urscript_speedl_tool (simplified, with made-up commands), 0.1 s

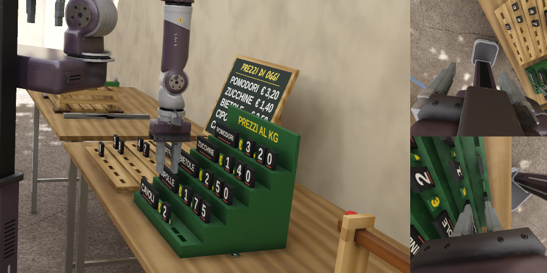R -58 406 1391, 1 100 -1, -92 0 -38, 28. L -499 91 1836, 0 100 0, 93 0 -37, 94. Base. Camera 545, 2 22 98, 100 -9 0

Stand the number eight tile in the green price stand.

right: speedl(in_tool([-0.241, -0.059, -0.009, 0.00, 0.00, 0.00]), a=5)
right: rq_move(180)
left: speedl(in_tool([0.000, 0.000, 0.000, 0.00, 0.00, 0.00]), a=5)
left: rq_move(0)
set_base([0.000, 0.000, 0.00])
